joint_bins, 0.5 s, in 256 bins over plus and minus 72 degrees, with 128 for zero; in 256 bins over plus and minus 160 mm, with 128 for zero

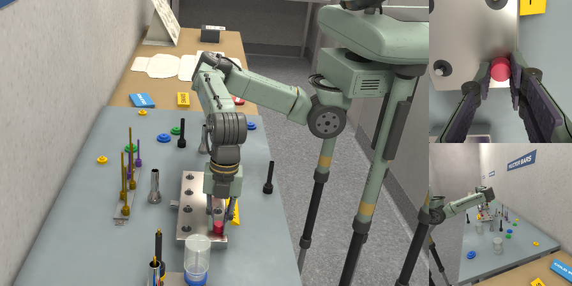R joints 17 108 -86 104 108 -88 14, 618 293 50, 0 2 -100, -96 29 0, 22. Torso joints 606. Base. Camera 883 1099 715, -25 -85 -47, -97 24 7

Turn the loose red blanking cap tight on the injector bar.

128 129 127 128 128 129 228 0 128 128 128 128
